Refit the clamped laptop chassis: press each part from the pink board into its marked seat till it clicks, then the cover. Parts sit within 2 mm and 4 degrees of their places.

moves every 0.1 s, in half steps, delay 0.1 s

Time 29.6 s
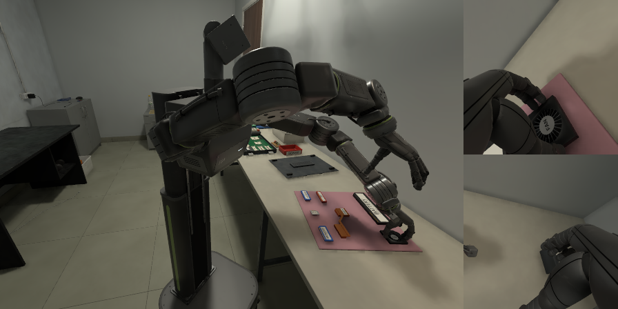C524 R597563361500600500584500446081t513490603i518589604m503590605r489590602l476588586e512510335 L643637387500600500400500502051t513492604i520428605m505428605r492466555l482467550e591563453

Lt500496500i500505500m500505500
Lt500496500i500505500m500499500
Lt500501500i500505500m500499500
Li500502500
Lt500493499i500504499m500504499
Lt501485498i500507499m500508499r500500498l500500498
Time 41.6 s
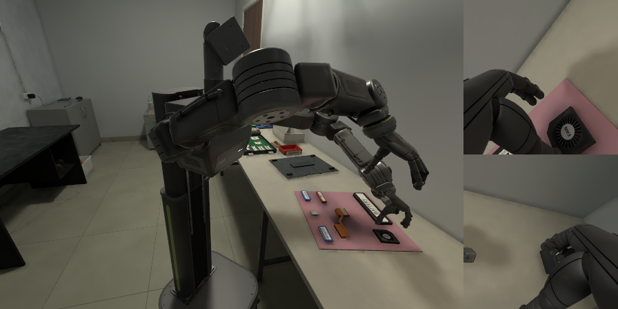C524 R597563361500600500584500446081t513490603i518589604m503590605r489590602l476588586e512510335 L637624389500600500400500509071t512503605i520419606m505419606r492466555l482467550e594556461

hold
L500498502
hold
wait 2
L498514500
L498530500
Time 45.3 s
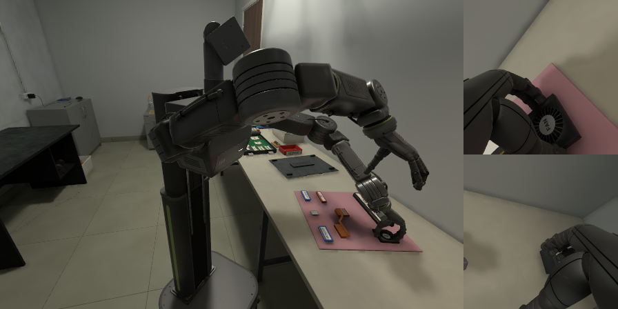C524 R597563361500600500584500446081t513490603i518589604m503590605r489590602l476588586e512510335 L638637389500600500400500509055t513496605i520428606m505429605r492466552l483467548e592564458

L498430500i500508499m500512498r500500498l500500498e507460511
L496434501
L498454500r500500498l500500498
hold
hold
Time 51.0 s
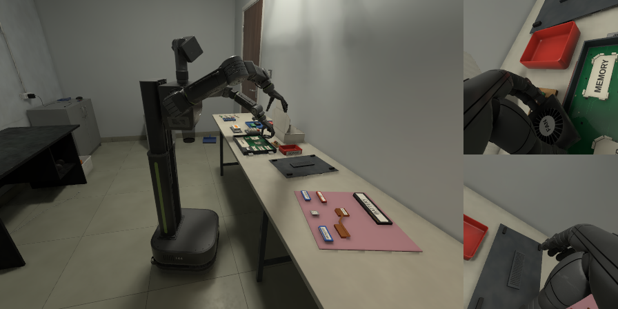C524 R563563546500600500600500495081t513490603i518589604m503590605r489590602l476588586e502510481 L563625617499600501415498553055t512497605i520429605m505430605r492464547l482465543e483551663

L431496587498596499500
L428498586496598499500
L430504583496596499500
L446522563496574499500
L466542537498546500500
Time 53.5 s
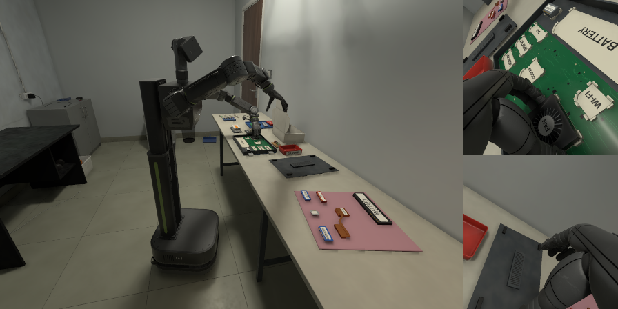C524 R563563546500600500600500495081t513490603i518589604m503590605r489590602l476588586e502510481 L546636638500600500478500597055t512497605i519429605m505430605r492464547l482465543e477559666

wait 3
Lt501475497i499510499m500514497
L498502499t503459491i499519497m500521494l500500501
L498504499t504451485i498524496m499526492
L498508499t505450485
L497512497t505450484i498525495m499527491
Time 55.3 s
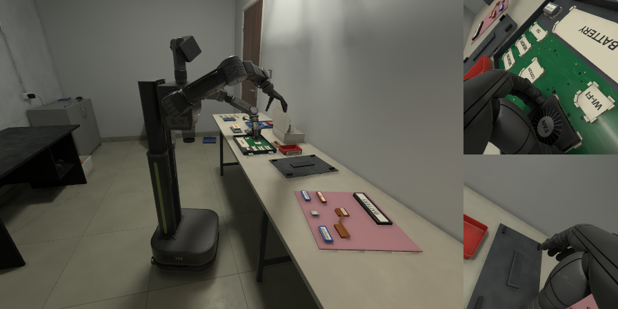C524 R562563545500600500600500495081t513490603i518589604m503590605r489590602l476588586e502510481 L546636637501600499477501597053t511498604i519433605m506432604r492464547l481465542e478560665

hold
hold
hold
hold
L502506501
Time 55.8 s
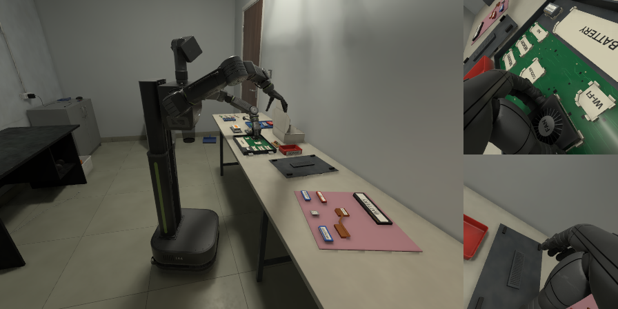C524 R563563546500600500600500495081t513490603i518589604m503590605r489590602l476588586e502510481 L546636638501600499477501597053t512498604i519432605m505432604r492464547l481465542e478560665

L502504501t503459491i499517497m500519495
Lt501485500i500506500m500507499
Lt500501500i500499500m499500500
L500504500t499501500m499499500
Lt499501500i499498500m499499500
Lt499501500i499498500m500498500
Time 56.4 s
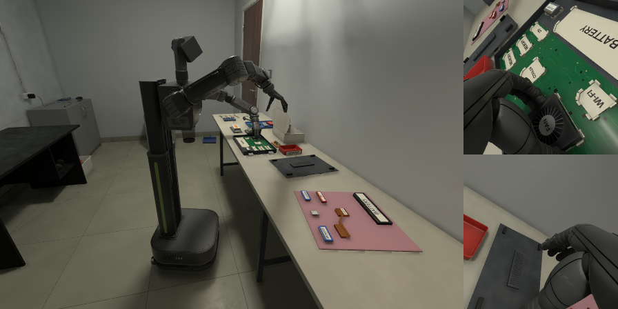C524 R563563546500600500600500495081t513490603i518589604m503590605r489590602l476588586e502510481 L546636638501600499477501597058t513500604i520430605m505430604r492464547l481465542e478560665

Lt499504500i499493500m500494500r500501501l500500501
Lt499503500i500491500m500492501r500502503l501502502
Lt500501500i500491500m500493501r500501505l500501503
Lt500498500i500493500m500496501r500501504l501501505
L498498499t500497500i500499500r500500506l501501506
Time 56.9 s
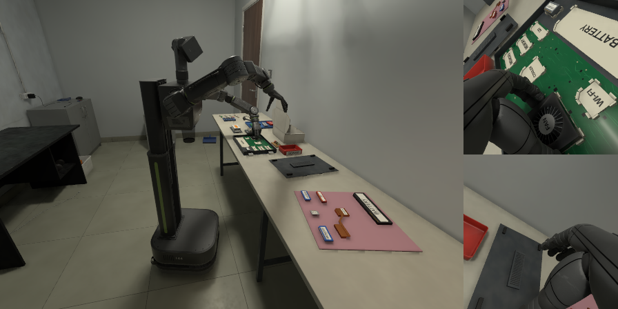C524 R563563546500600500600500495081t513490603i518589604m503590605r489590602l476588586e502510481 L546636638501600499477501597068t512503604i520421605m505424605r492466551l481467545e477560665

L498482499t500495501i500504501m500500501
L498466499t501487501i500509501m500505500r500500501l500500501
L500464498t500498500i500502500m500499500r500500501l500500501
Lm500498500
L497488497t500503499
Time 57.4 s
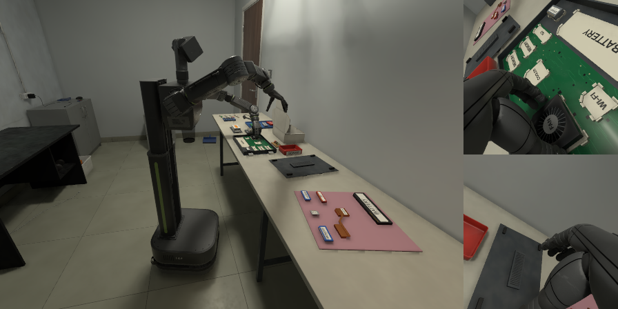C524 R563563546500600500600500495081t513490603i518589604m503590605r489590602l476588586e502510481 L546633638501600499477501597058t513496605i519425606m505426605r492466554l482467549e476558666

hold
Lt500501500
R498500499
L498498500t500493500i500505500m500505500
L499498504500500502500t500487500i500511500m500511500
L499498506i500512500m500512500
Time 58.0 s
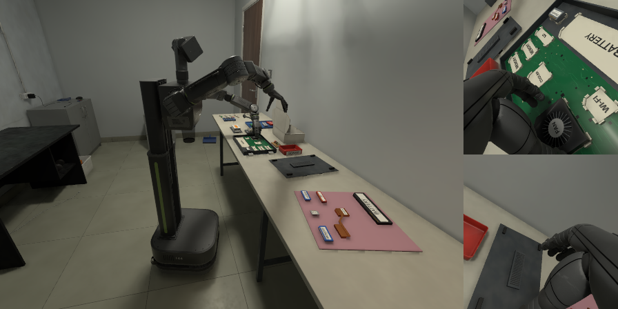C524 R563563546500600500600500495081t513490603i518589604m503590605r489590602l476588586e502510481 L546632638501600499477501597059t513496604i519425605m505425606r492466556l482468550e476558666

Lt500495500i500502500m500502499
L499502502t501480497i500509499m500509498r500500498l500500498
L498506499t500498500i500503500m500503500r499500500l500499500
L498510499t501488498i500508499m500508499r500500499l500500499
L498512499502500500500t500507501i500499500m500500501r500500501l500500501
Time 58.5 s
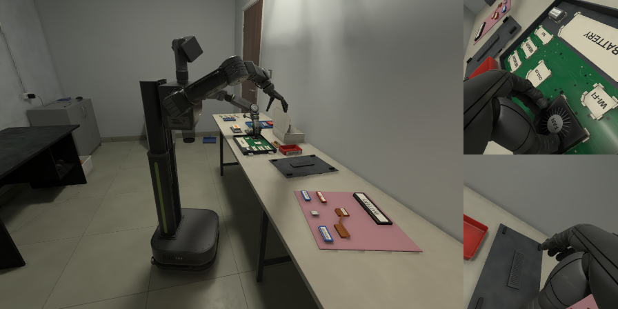C524 R563563546500600500600500495081t513490603i518589604m503590605r489590602l476588586e502510481 L546632639500600499477501597029t513478603i520437605m505437604r492466554l482467549e476558666

L498512499i500499500
L498512499t499507501
L498514499
L498520499t499506501m500497501
L498524499t499506501i501498501
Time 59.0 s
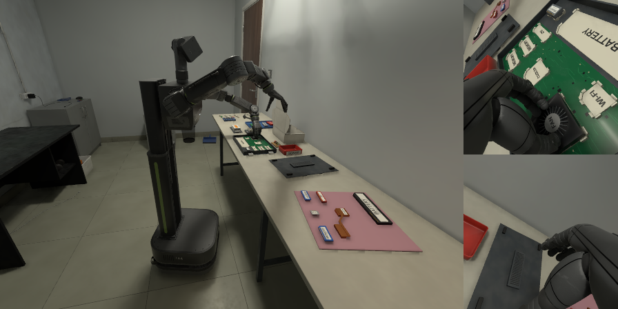C524 R563563546500600500600500495081t513490603i518589604m503590605r489590602l476588586e502510481 L546634639500600500477500597030t513481604i519438605m505439605r492466555l482467550e477559666

L498528500t499507501i501497501m500496501
L496532501t499507501i501496501m500495501
L496536501t499507501m500495501
L497542503t499508501i501494501m500495501
L502502501500500500500
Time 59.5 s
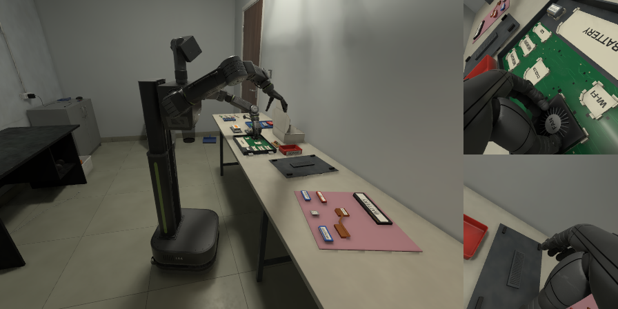C524 R562563546500600500600500495081t513490603i518589604m503590605r489590602l476588586e502510481 L547634639500600500477500597031t513483604i520440605m505438604r492466555l482467550e478559665

Lt498508501i501493502m500494502
Li501492502
hold
Lt499503500i500494500
Lt500497500i499495500
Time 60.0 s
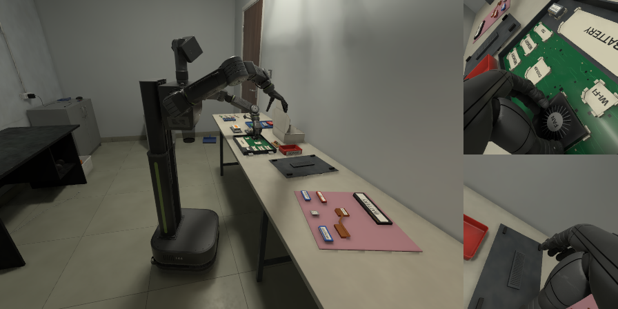C524 R563563547500600500600500495081t513490603i518589604m503590605r489590602l476588586e502510481 L547634639500600499477501597043t512490605i521436606m505434606r492466555l482467550e477559666

Lt501495500m500499501
L498490499m500499501
L498468499m500499501
R498500499 L498460499t501496500i500502500m500501500
L498466499t501487498i499509499m500508498r500500498l500500498
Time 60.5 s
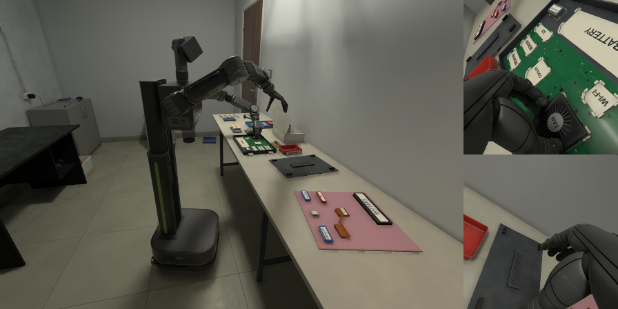C524 R563563546500600500600500495081t513490603i518589604m503590605r489590602l476588586e502510481 L547633639500600500477500597041t512486605i520432606m505434606r492466555l482467550e477559666

Lt502477494i499515498m500513496l501500498
Lt500502500i500502500m500500499r500500501l501500500
Lt499510501i501497500l500500501
Lm500493502
hold
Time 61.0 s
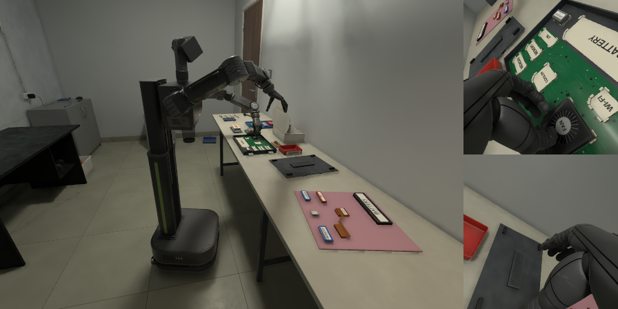C524 R563563546500600500600500495081t513490603i518589604m503590605r489590602l476588586e502510481 L547628639500600500477500597027t513478604i520439605m505439604r492466555l483467550e476557667

L499494494500498500500t500504500i500497500m500498500
L505480486500494500500t500508500i500492500m500493500
L516468473500484500500t500510500i500490500m500491500
L537470443500466500500t500508500
L559480413500448500500e533488484
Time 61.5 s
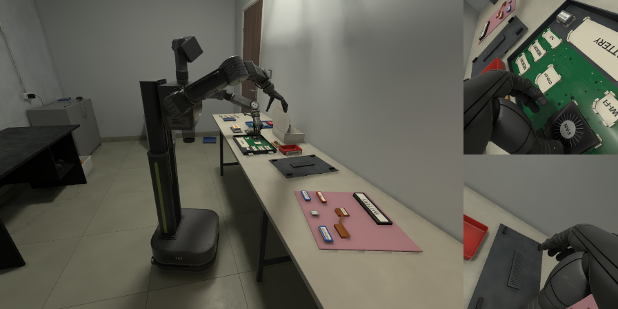C524 R563563546500600500600500495081t513490603i518589604m503590605r489590602l476588586e502510481 L549626637500600500472500596050t512492604i520429605m505429605r492466556l482467550e476556667

L572490392500436500500i500499500
L575494389500434500500
L565494404500442498500
L550496426499456496500
L528496454499474496500
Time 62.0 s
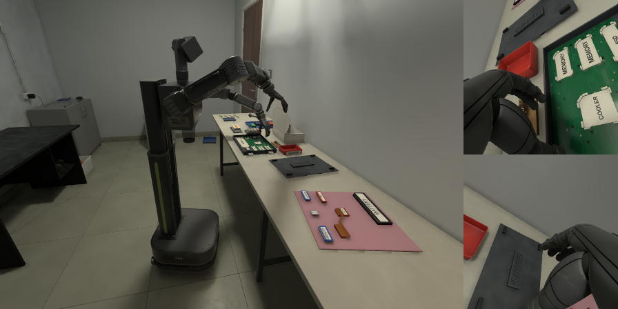C524 R563564546500600500600500495081t513490603i518589604m503590605r489590602l476588586e502510481 L561624619499600501439499579055t512495604i520427605m505427605r492466556l482467550e484554662

hold
hold
L499498496
hold
hold
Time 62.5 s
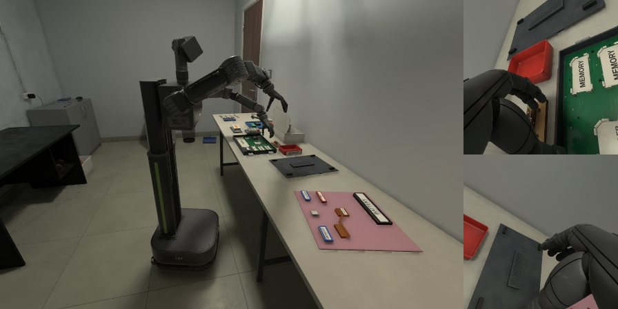C524 R563563546500600500600500495081t513490603i518589604m503590605r489590602l476588586e502510481 L565624614500600500430500572055t512495604i520427605m505427605r492466556l482467550e487553660

B502499497
B507495489
B515490477
B523484464
B529479453
B535475444
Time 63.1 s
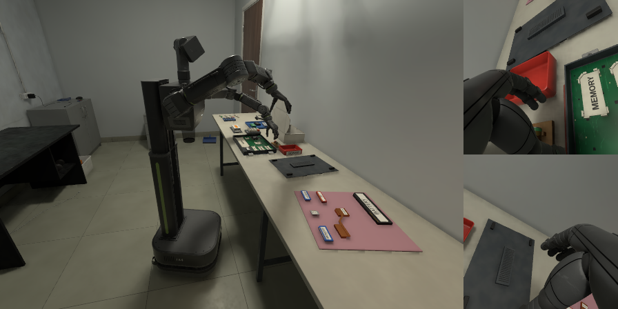C524 R567563534500600500599500489081t513490603i518589604m503590605r489590602l476588586e503510472 L574624601501600500435501576055t512495604i520427605m505427605r492466556l482467550e499554652

B540471436
B544468429
B546465424
B548464421
B549463419
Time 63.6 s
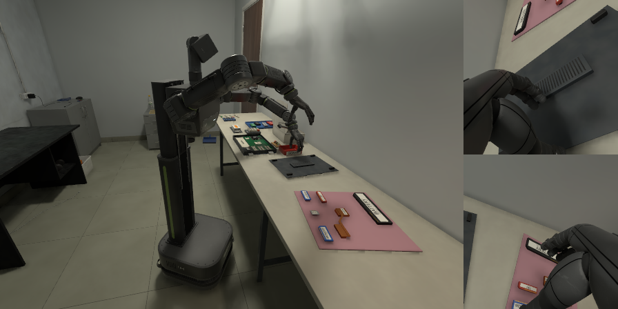C524 R581564475500600500593500463081t513490603i518589604m503590605r489590602l476588586e501510429 L605624539500600500457500590055t512495604i520427605m505427605r492466556l482467550e550553602

B549463419
B548463421
B545465426
B542469432
B537473439
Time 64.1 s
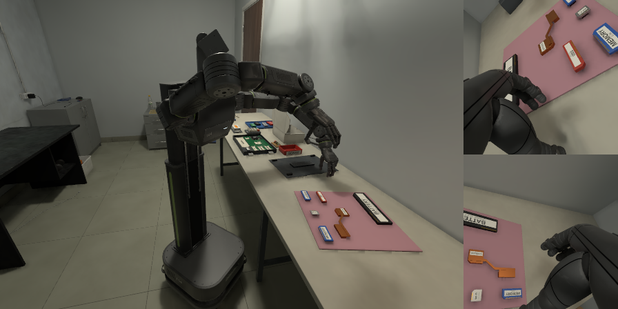C524 R578564417500600500580500441081t513490603i518589604m503590605r489590602l476588586e490510397 L617624472500600500482500598055t512495604i520427605m505427605r492466556l482467550e577553554

B532477447
B526481458
B520487469
B512492481
hold
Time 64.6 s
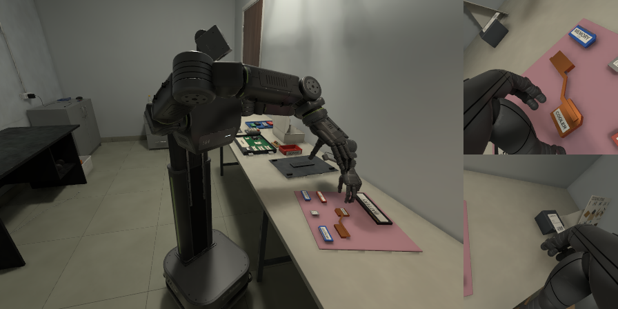C524 R566564377500600500568500427081t513490603i518589604m503590605r489590602l476588586e476510373 L615624423500600500500500600055t512495604i520427605m505427605r492466556l482467550e591553511

hold
L497500505 B500500500
L500514502
L501532496
L503548495
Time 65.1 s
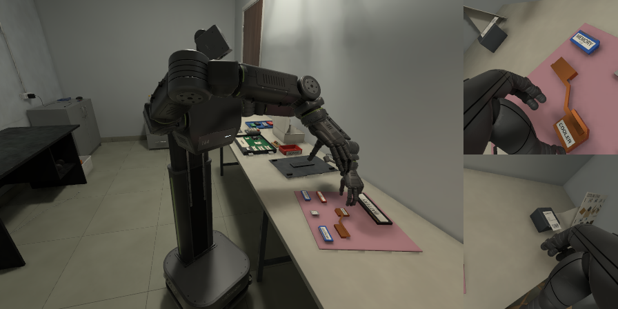C524 R565563376500600500567500426081t513490603i518589604m503590605r489590602l476588586e476510373 L614625423500600500501500600055t512495604i520427605m505427605r492466556l482467550e591554510

L502556501
L501554504
L499548504
L499536502
L498526499
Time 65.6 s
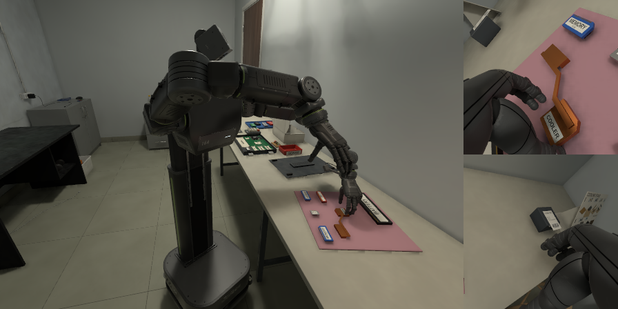C524 R565563376500600500567500426081t513490603i518589604m503590605r489590602l476588586e476510373 L615636423500600500501500600055t512495604i520427605m505427605r492466556l482467550e591560507

L498514499
hold
hold
Lt500496500i500503500m500503500
Lt500494500i500505500m500505500
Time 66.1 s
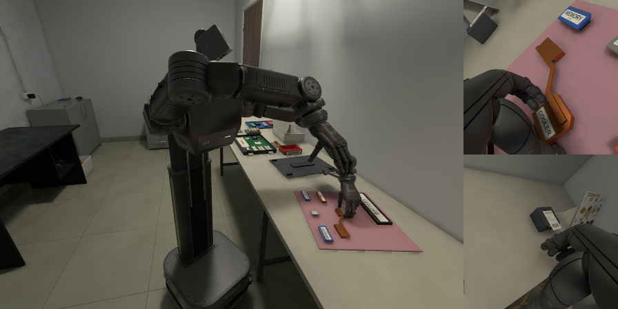C524 R565563376500600500567500426081t513490603i518589604m503590605r489590602l476588586e476510372 L615638422500600500501500600055t512495604i520427605m505427605r492466556l482467550e591561506

Li500505500
Lt500495500i500505500m500505500
Lt500496500i500505500m500505500
Lt500496500i500505500m500505500
Lt500501500i500499500m500505500
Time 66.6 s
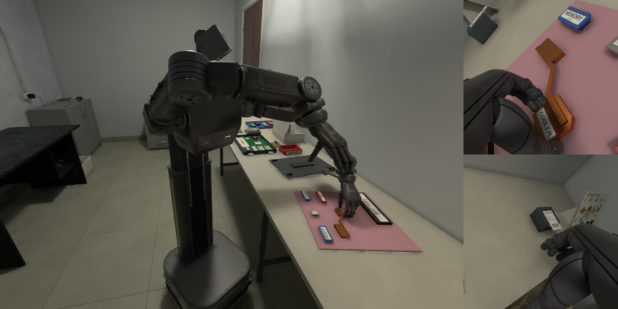C524 R565563376500600500567500426081t513490603i518589604m503590605r489590602l476588586e476510373 L615638422500600500501500600043t512488604i520433605m505432605r492466556l482467550e591561506

Li500499500m500505500
Lm500505500
Lt500499500i500501500m500501500r500500499
Lt501489499i499505500m500505499r500500498l500500499
Lt502480497i499510499m500509498r500500497l501500498
L498498500t502475494i499512498m500512496
